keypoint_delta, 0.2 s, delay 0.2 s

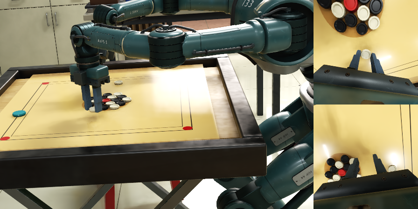R -230 481 1624, -24 97 0, 2 0 100, 42. L -216 494 1397, 0 100 -1, 78 -1 -62, 30. Base. Camera 527, -2 34 94, 100 7 0

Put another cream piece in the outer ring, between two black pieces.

R557513564482495501482494501 L483502538498500509500500496 B500500500
